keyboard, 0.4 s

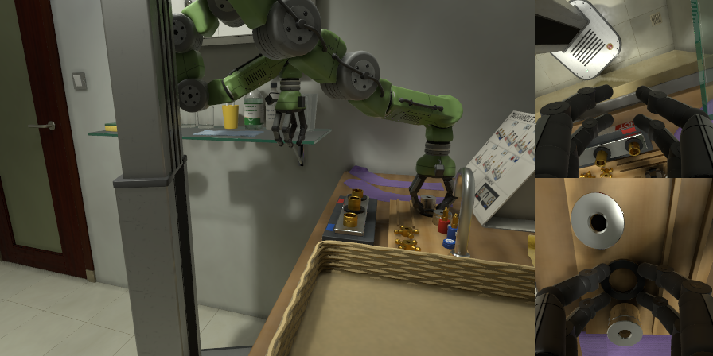R 440 318 855, 0 100 0, -95 0 31, 29, tips 19 -22 146, 18 23 147, -18 22 146, -18 -24 147. L 66 155 1006, 0 100 0, 64 0 77, 24, tips 18 20 147, 18 -20 147, -18 -20 147, -18 20 147. Base. Camera 345, 0 26 97, 100 1 0

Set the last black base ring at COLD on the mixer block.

R> a2 r19 s1 x14 thumb -1 1 -1 index 0 -1 -1 middle 0 -1 -1 ring 0 1 -1
